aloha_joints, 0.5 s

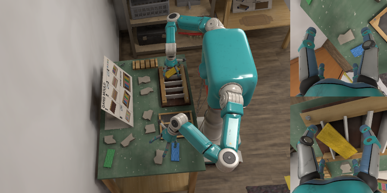R joints 61 50 -62 130 77 -97 50, 325 -173 68, 0 0 -100, 79 61 0, 126, tips 0 -70 123, 70 0 123, 0 70 123, -70 0 124. L joints 20 85 -13 133 -116 87 -41, 398 425 146, 43 18 -89, 4 -98 -18, 126, tips 0 73 123, 73 0 123, 0 -73 123, -73 0 123. Torso joints 445. Base. Camera 348 1031 1509, 9 -56 -82, -99 -1 -11
[0.343, 1.480, -0.228, 2.318, -2.030, 1.527, -0.712, 1.00, 0.000, 0.073, 0.123, 0.073, 0.000, 0.123, 0.000, -0.073, 0.123, -0.073, 0.000, 0.123, 1.063, 0.880, -1.074, 2.272, 1.345, -1.686, 0.881, 1.00, 0.000, -0.070, 0.123, 0.070, 0.000, 0.123, 0.000, 0.070, 0.123, -0.070, 0.000, 0.124, 0.445, 0.000, 0.000, 0.000]

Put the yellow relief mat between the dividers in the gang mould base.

[0.343, 1.481, -0.228, 2.318, -2.030, 1.526, -0.712, 1.00, 0.000, 0.073, 0.123, 0.073, 0.000, 0.123, 0.000, -0.073, 0.123, -0.073, 0.000, 0.123, 1.038, 0.872, -1.099, 2.264, 1.303, -1.669, 0.871, 1.00, 0.000, -0.070, 0.123, 0.070, 0.000, 0.123, 0.000, 0.070, 0.123, -0.070, 0.000, 0.124, 0.445, 0.000, 0.000, 0.000]
